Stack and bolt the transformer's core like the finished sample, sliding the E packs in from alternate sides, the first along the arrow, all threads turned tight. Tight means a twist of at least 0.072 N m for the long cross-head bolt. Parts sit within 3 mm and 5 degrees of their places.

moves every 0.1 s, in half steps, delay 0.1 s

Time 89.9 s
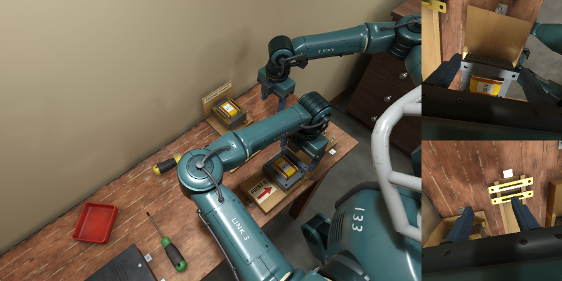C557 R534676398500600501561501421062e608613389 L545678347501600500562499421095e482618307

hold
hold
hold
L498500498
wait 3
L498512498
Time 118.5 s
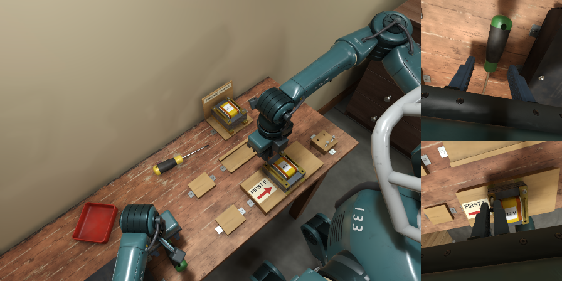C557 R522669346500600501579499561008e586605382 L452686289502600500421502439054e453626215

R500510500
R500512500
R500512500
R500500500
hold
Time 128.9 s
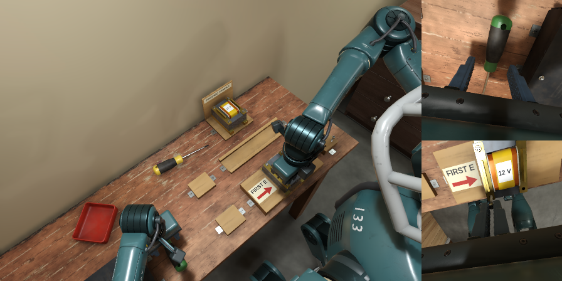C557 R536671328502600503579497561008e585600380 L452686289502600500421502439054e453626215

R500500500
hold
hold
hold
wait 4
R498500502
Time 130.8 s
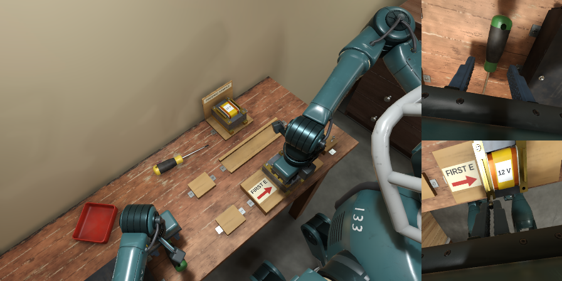C557 R536671328502600502579497561008e585600380 L452686289502600500421502439054e453626215

R498504502
R500508500
R500510498
R500512498
R500514500
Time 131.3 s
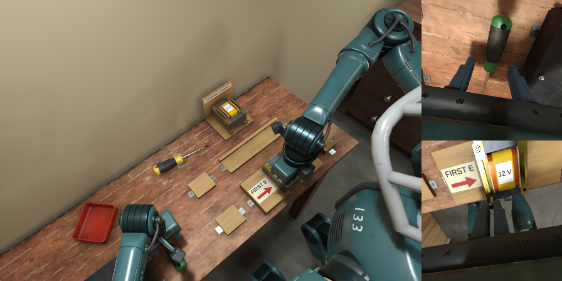C557 R536672328502600503579497561008e584601380 L452686289502600500421502439054e453625215

R500500500
hold
hold
hold
hold
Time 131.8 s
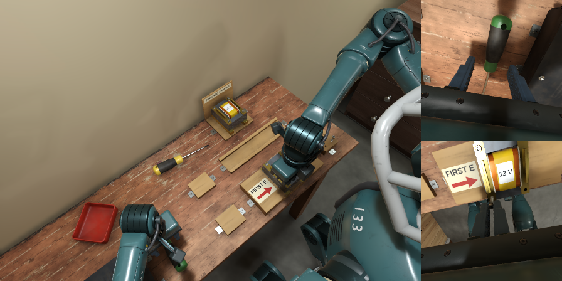C557 R535672328502600502579497562008e585601380 L452686289502600500421502439054e453626215

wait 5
R502500500
R504500499
hold
R502502502
R501502504
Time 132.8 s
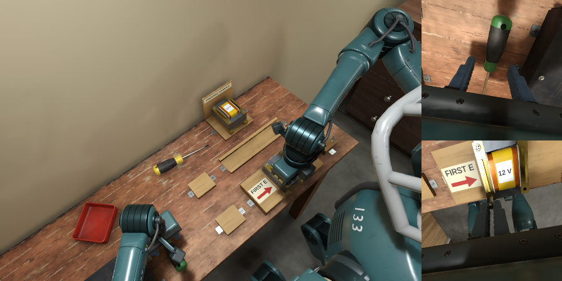C557 R536672328502600502579497562008e585601380 L452686289502600500421502439054e453626215

hold
R498502502
hold
R498502500
R498506500
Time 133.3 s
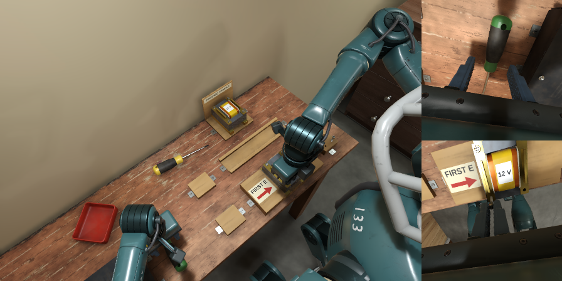C557 R536672329502600502579497562008e585601380 L452686289502600500421502439054e453626215

R500510498
R500516498
R500500500
hold
hold
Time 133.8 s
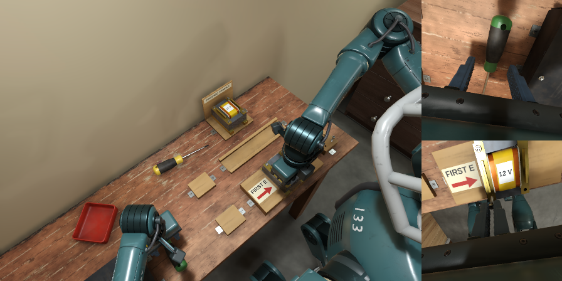C557 R535672328502600502579497562008e585601380 L452686289502600500421502439054e453626215

hold
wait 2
R502500500
hold
R504500499
hold
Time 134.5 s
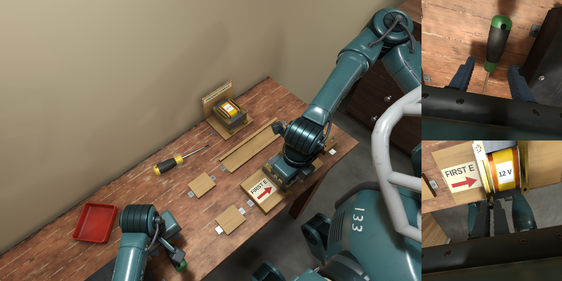C557 R536672328502600502579497561008e585601380 L452686289502600500421502439054e453626215

R502500502
R500500502
R498500502
R496502503
hold
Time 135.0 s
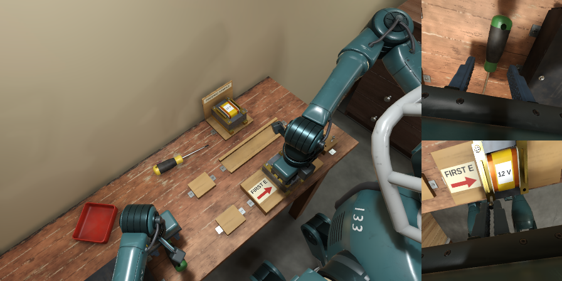C557 R536672329502600502579497562008e585601380 L452686289502600500421502439054e453626215

R498502498
hold
R499502496
hold
R500506500
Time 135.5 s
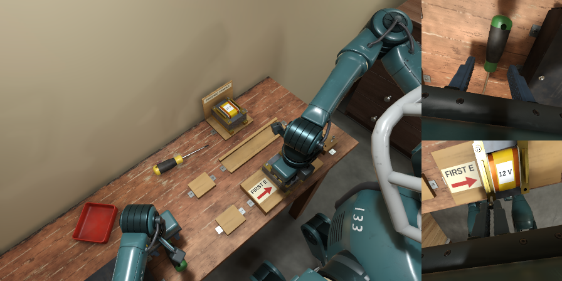C557 R536672328502600503579497561008e584601380 L452686289502600500421502439054e453626215

R500510502
R500510502
R500510500
R500510500
R500512500
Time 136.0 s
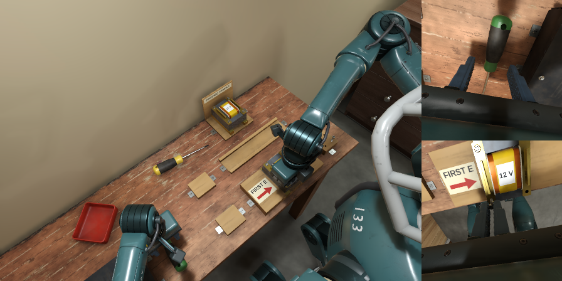C557 R536675328502600502579497562008e584603380 L452686289502600500421502439054e453626215

R502512500
R502510500
R500510500
R500510500
R500510500
